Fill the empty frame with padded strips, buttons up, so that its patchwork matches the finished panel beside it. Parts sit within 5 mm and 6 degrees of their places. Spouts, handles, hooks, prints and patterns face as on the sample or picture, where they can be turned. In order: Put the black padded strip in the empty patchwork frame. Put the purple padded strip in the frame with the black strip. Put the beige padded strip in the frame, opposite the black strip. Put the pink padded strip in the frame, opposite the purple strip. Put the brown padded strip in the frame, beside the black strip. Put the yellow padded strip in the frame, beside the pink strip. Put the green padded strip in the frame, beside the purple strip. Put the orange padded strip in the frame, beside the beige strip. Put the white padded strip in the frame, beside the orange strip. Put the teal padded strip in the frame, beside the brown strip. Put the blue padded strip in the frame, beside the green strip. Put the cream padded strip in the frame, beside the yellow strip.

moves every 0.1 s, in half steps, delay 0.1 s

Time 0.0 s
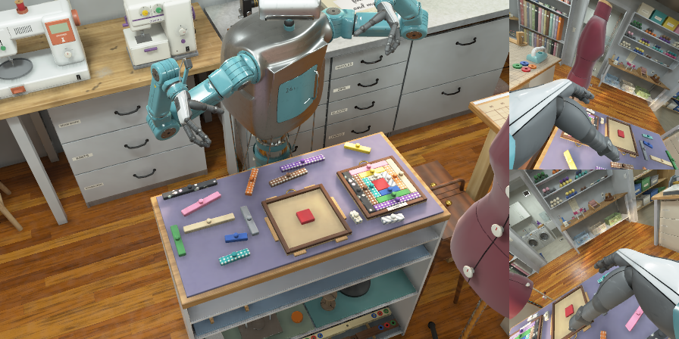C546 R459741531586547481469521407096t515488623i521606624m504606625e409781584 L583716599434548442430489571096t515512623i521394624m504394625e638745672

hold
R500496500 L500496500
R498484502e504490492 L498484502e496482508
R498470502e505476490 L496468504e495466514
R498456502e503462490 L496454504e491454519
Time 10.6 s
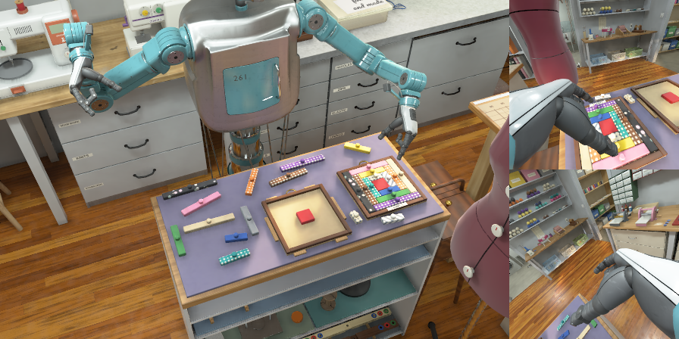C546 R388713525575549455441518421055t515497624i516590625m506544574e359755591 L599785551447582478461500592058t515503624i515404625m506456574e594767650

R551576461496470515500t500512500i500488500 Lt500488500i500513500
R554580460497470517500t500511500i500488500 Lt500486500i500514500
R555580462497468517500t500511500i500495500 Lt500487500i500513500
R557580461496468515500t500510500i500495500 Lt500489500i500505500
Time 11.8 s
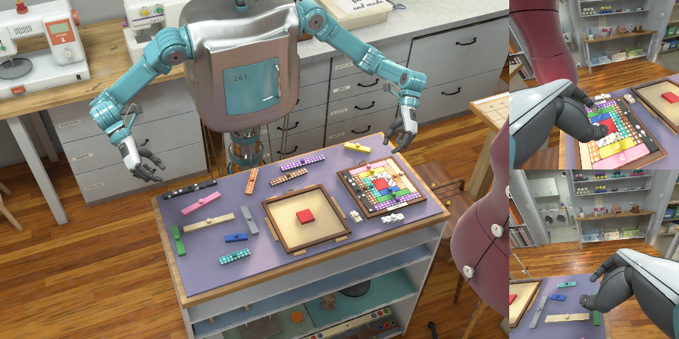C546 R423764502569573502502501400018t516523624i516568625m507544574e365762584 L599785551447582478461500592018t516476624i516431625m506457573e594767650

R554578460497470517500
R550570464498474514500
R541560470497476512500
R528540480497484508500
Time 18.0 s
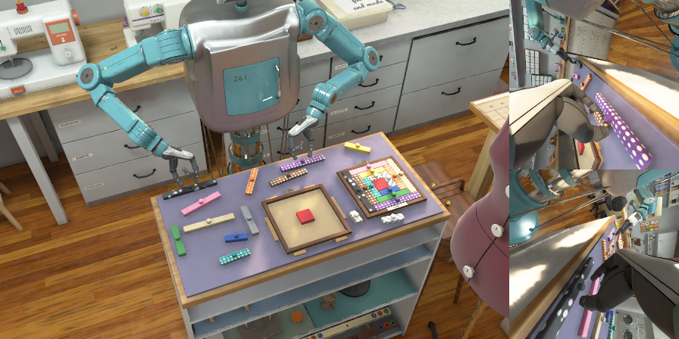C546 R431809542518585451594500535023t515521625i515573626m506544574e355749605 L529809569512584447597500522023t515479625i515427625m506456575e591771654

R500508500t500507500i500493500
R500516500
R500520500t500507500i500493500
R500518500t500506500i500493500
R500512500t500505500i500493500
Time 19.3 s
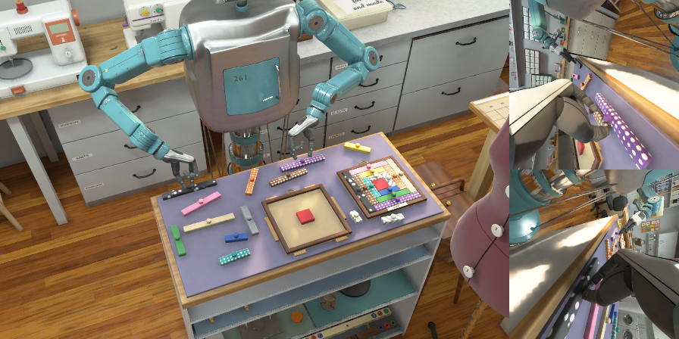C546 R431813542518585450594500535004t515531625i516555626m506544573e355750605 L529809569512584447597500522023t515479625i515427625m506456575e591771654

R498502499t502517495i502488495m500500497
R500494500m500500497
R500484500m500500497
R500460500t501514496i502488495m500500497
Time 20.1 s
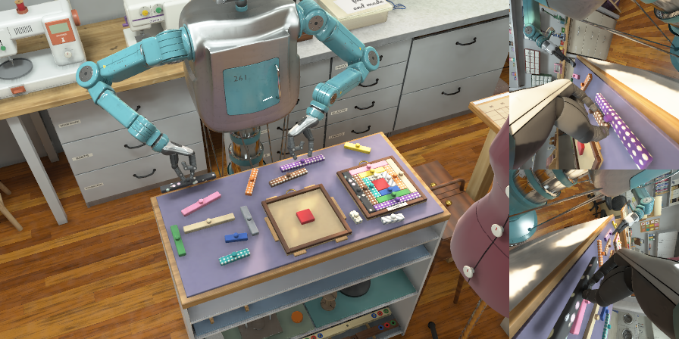C546 R433802541516585450595501532003t515533625i516558626m507544566e354747604 L529809569512584447597500522023t515479625i515427625m506456575e591771654

R556494473500532500500t502511497i502489496m500501498
R564500468498536499500t501512497i502487496m500501498e550586473
R568500464499538497500t501513496i502486495e574612484 Le494502504
R568498464501538498500t502515496i503485495e593616482
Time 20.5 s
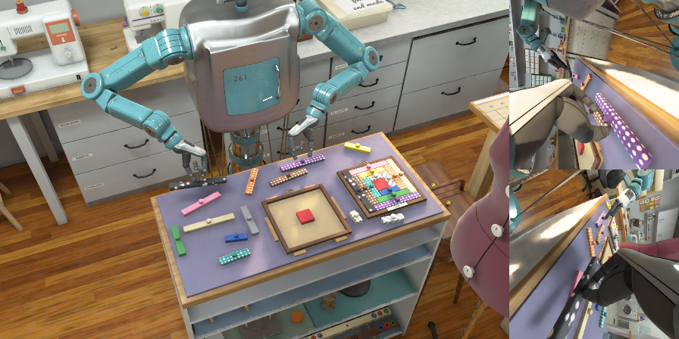C546 R444801535504585447600501509004t515533625i516558626m507545564e364763598 L529809569512584447597500522023t515479625i515427625m506456575e590771654

R570498465500538500500t502515495
R570498465498538499500
R568500464498538499500i501485494
R566500464500538500500i501484494
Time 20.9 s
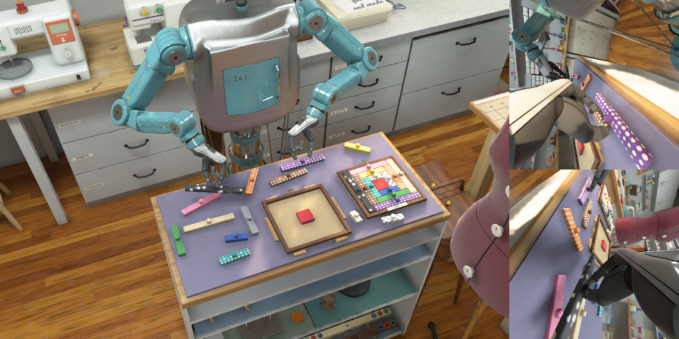C546 R460801527488585448598500478003t515534624i517558627m507545563e387783593 L529809569512584447597500522023t515479625i515427625m506456575e590772654

R568498464500538500500
R568498463498538499500
R568500464498538499500
R566500464500538500500e599506465
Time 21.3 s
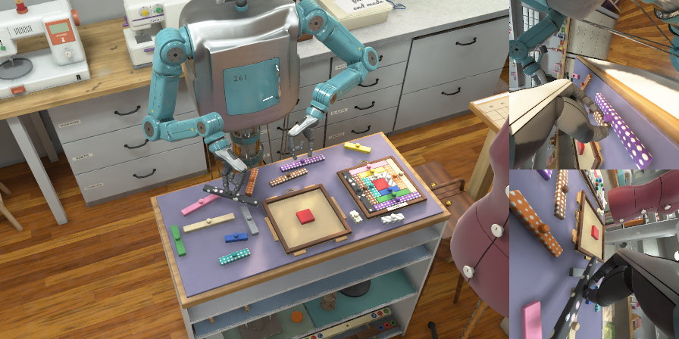C546 R474801519474585454587500451003t515533624i516558626m507545563e413791588 L529809569512584447597500523023t515479625i515427625m506456575e590772654

R566500464499538502500e583492446
R566500462497538501500e573482437
R566500462498536499500e572476434
R566498462501536498500e573468437
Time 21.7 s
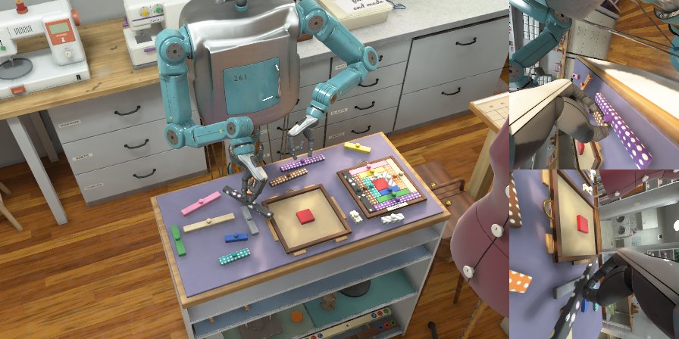C546 R486801513463584461573500432003t515533624i516558626m507545563e430788576 L529809569512584447597500522023t515479625i515427625m506456575e590772654

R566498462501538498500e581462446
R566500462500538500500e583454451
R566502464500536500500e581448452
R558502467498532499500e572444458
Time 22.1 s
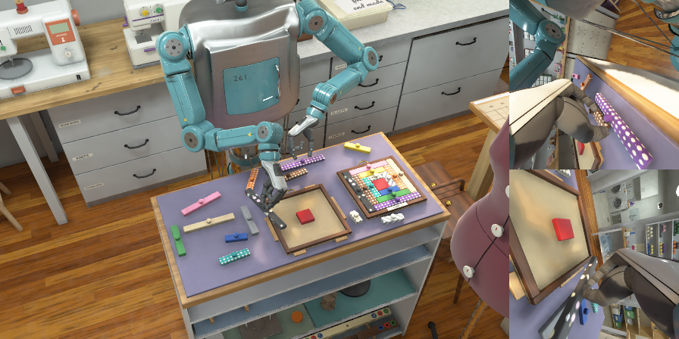C546 R499801505454585473551501414003t515533624i516558626m507545563e447779565 L529809569512584447597500523023t515479625i515427625m506456575e590772654

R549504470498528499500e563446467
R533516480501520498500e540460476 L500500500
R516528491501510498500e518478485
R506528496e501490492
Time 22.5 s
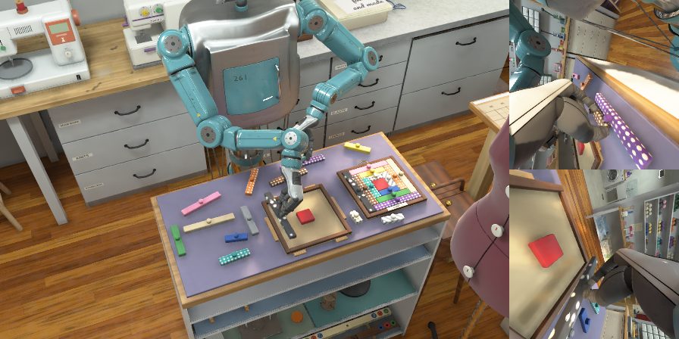C546 R508803500450585482535500406000t516540623i517550624m507545563e457770559 L529809569512584447597500522023t515479625i515427625m506456575e590772654

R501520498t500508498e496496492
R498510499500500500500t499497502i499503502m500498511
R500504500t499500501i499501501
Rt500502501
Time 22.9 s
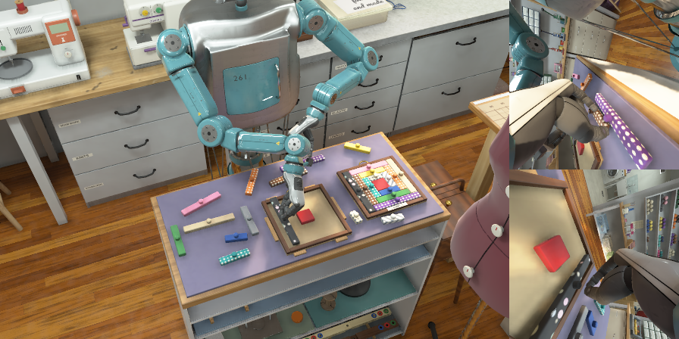C546 R509806500450584482534500406000t515539624i517552625m507543568e457769558 L529809569512584447597500522023t515479625i515427625m506456575e590771654

Rt500504500
Rt500501500i500501500
R500496500t500493500i499509500
R500488500t500487500i498516501e497494490
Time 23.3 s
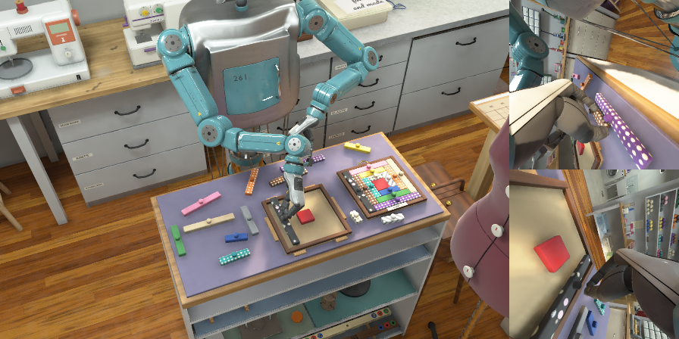C546 R509806500450585482534500406000t515540624i516553626m507543574e457769558 L529809569512584447597500522023t515479625i515427625m506456575e590771654

R500470500t500483500i499518500e493484478
R498452499t500486500i499514500e489474466
R487452502500496500500e473478463
R471462505500490500500e451490464
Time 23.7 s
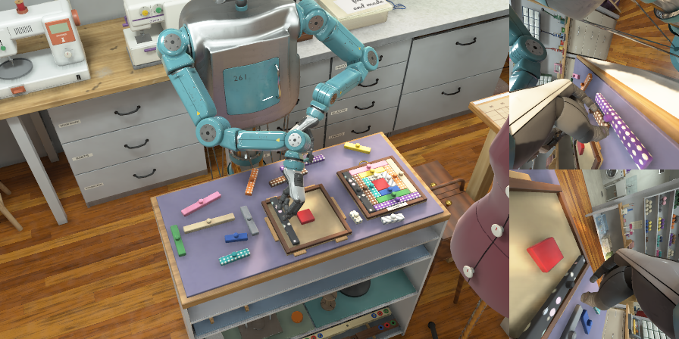C546 R508799500450585481535500406019t515523625i515571626m507543574e453765552 L529809569512584447597500522023t515479625i515427625m506456575e590771654

R446480509502482501500e421510472
R421492513502474501500e394524482
R405500515500470500500e375534498
R397500515500468500500e368528508
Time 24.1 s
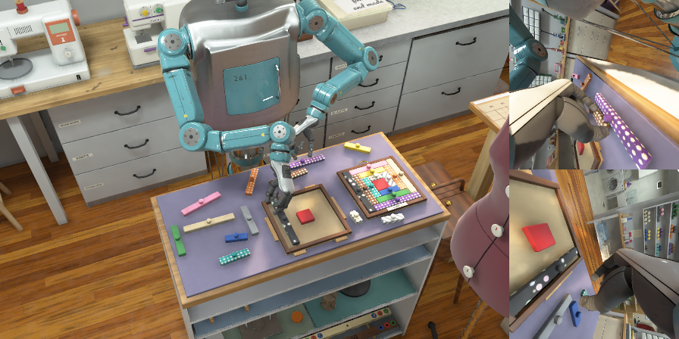C546 R493795502454585472551499414022t515521624i515573626m507543574e432769549 L529809569512584447597500522023t515479625i515427625m506456575e590771654

R395502514502468501500e362512513
R397500515502466501500
R406500514500470500500
R419500512499474502500
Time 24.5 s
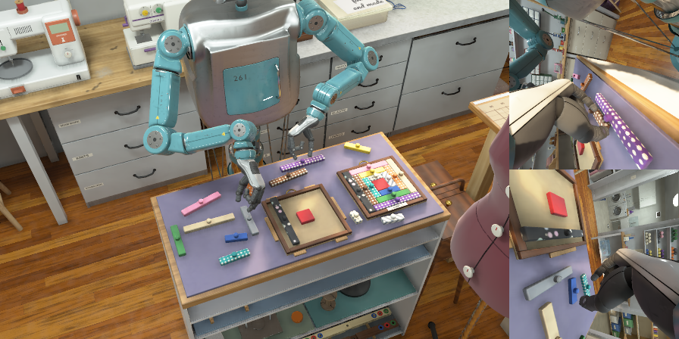C546 R474795504461585463569500427023t515521624i515573626m507543574e403770552 L529809569512584447597500522023t515479625i515427625m506456575e590771654

R444500508499482502500
R469500504500490500500
R487500500
hold
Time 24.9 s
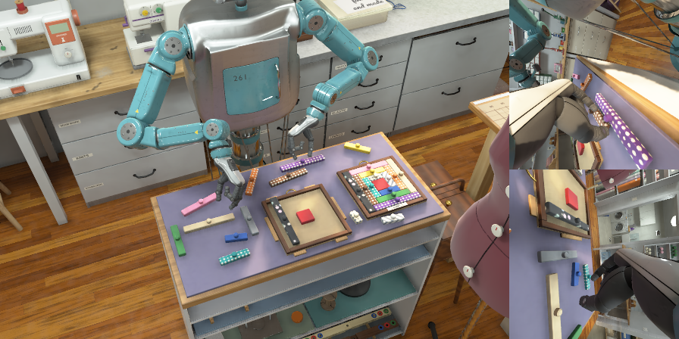C546 R464795506466584459577500436023t515521624i515573626m507543574e392766555 L529809569512584447597500522023t515479625i515427625m506456575e590771654

R500500500
hold
hold
R503500499503500499500
R507500498503502497500
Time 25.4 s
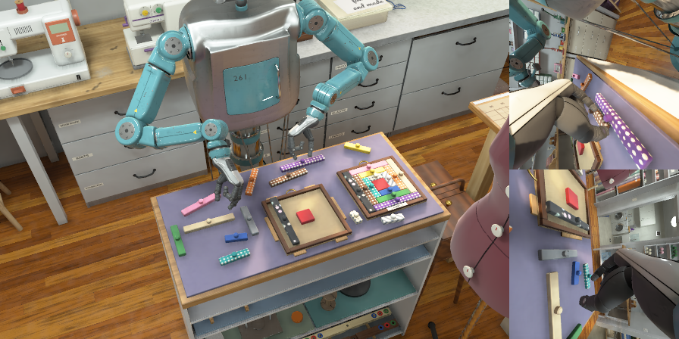C546 R464795506466585459576500435023t515521624i515573626m507543574e392766555 L529809569512584447597500522023t515479625i515427625m506456575e590771654

R516502497509506493500
R527504495515510488500
R537506492521512482500
R543508492524514479500
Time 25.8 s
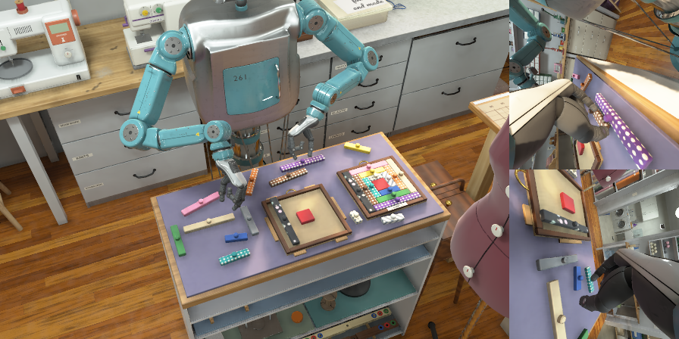C546 R470796505471591470572500431023t515521624i515573626m507543574e397768553 L529809569512584447597500522023t515479625i515427625m506456575e590771654

R545512493525516477500
R545514493526518475500
R546516491524516474500
R546516491524516474500
